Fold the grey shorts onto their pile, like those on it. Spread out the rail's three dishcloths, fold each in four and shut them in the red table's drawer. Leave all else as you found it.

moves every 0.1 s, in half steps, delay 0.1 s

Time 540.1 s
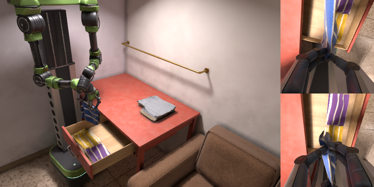C528 R421697555500600500434500425000t500492642i512508644m488508644e329646571 L393697580500600500433500425000t500506641i512493644m488493644e401642679

hold
R499504501 L499504501
R499518501e500518500 L499518501e500518500
R499536501e500536500 L499536501e500536500
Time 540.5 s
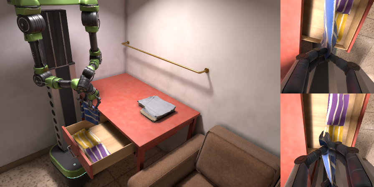C528 R421698555500600500434500425000t500492642i512508644m488508644e329646571 L393698580500600500433500425000t500506641i512493644m488493644e401642679

R499554501e500550500 L499554501e500550500
R499558501e500552500 L499560501e500552500
R499556501e500552500 L499558501e500552500
R499552501e500552500 L499552501e500552500
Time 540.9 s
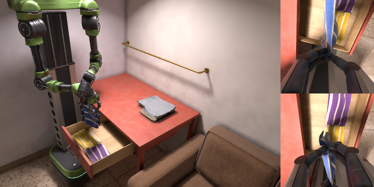C528 R421707555500600500434500425000t500492642i512508644m488508644e329653571 L393707580500600500434500425000t500506641i512493644m488493644e401650679

R500544500e500552500 L499544501e500552500
R500532500e500546500 L499530501e500546500
hold
hold
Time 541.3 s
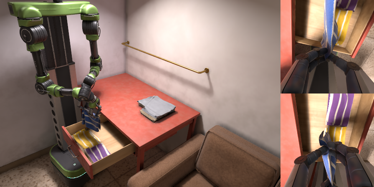C528 R421715555500600500434500425000t500492642i512508644m488508644e329662571 L393715580500600500433500425000t500506641i512493644m488493644e401659679

hold
hold
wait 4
R500500503 L501502504
R504502507501502499500 L505504509501502499500
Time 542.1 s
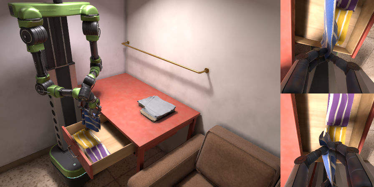C528 R421715555500600500434500425000t500492642i512508644m488508644e329664571 L393715580500600500434500425000t500506641i512493644m488493644e401660679

R509504510501504499500 L513506515501504499500
R516508515503506497500 L520508520503506497500
R520512517503508497500 L525512526503508497500
R523516520503508495500 L530516527504508496500
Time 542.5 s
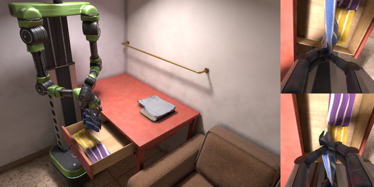C528 R423716556500600501432501426000t500492642i512508644m488508644e329664571 L396716582501600501432501427000t500506641i512493644m488493644e400660680

R524518521505508493500 L531518529506508495500
R523518520505508493500 L531520529505508493500
R520520520507508493500 L527522527505508493500
R519522518506506492500 L524524524506506492500
